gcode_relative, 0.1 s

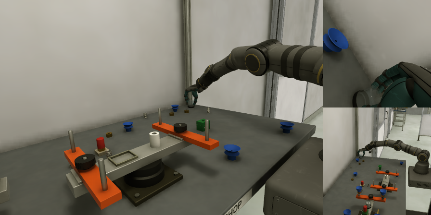R 728 -233 32, 26 -18 -95, 97 9 24, 31, tips 13 15 104, 17 58 105, 4 59 105. Base. Camera 58 506 247, 76 -61 -23, -63 -77 -6

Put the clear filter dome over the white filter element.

G91 G1 X-0.9 Y1.1 Z3.7 A0.0 B0.0 C0.2 S16.2
M100 (thumb) -0.8 1.3 0.1
M100 (index) 0.5 -1.6 -0.2
M100 (middle) 0.0 -1.5 0.6
